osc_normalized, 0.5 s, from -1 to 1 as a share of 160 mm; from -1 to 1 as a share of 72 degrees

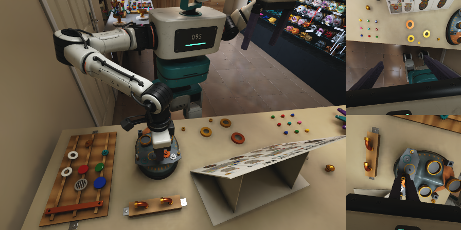R 495 -293 103, 0 0 -100, -99 16 0, 12. L 332 170 379, 0 0 -100, 0 -100 0, 128. Base. Camera 791 -383 610, -65 29 -70, 38 93 4

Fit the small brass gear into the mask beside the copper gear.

[0.001, 0.000, -0.019, 0.000, 0.000, 0.000, 0.58, 0.000, 0.000, 0.000, 0.000, 0.000, 0.000, -1.00, 0.000, 0.000, 0.000]
